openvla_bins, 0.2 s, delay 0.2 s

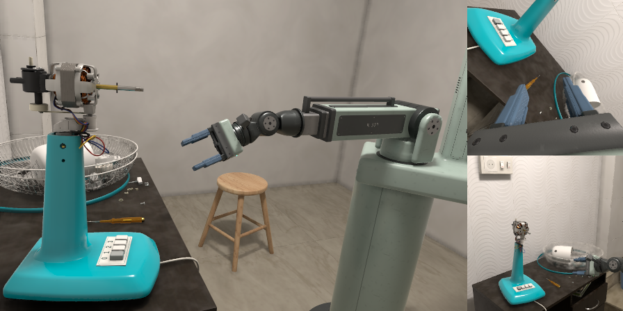R -105 -3 917, -86 38 -34, -43 -90 7, 58. Camera 458, 8 -95 -30

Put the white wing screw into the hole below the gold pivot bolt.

105 131 169 96 158 110 157
